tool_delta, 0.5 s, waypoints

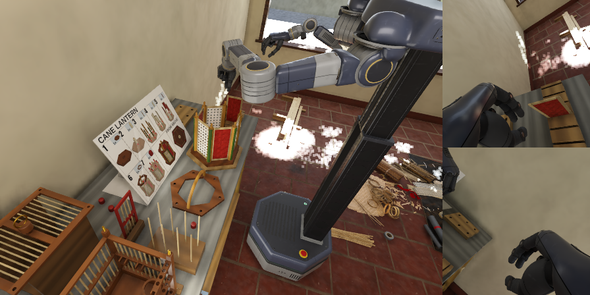R 282 399 1263, -36 93 5, -93 -36 9, 19, tips 15 30 124, 24 64 126, 7 64 125, -10 40 66, -22 39 59. L 75 479 991, 0 100 1, 4 1 -100, 14, tips 15 -32 124, 24 -61 125, 6 -61 125, -10 -40 66, -22 -39 59. Base. Camera 735, 6 65 76, 100 -9 0

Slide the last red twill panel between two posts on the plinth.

R500500500500500500501t500500500i500500500m500500500r500500499l500500500 L548449532499501538499t500500500i500500500m500500500r500500500l500500500 B500500500
